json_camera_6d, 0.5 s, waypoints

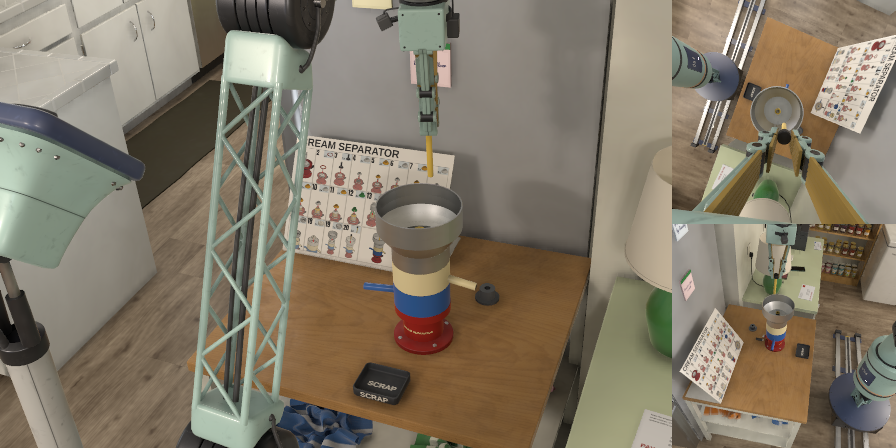R 179 -200 1642, 10 83 55, 19 -56 81, 24. Base. Camera 1992, -8 -84 -54
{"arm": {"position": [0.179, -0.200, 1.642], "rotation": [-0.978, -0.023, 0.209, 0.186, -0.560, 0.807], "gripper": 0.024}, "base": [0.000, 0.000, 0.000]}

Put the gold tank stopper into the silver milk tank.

{"arm": {"position": [0.160, -0.118, 1.672], "rotation": [-0.978, -0.040, 0.204, 0.192, -0.546, 0.816], "gripper": 0.019}, "base": [0.000, 0.000, 0.000]}
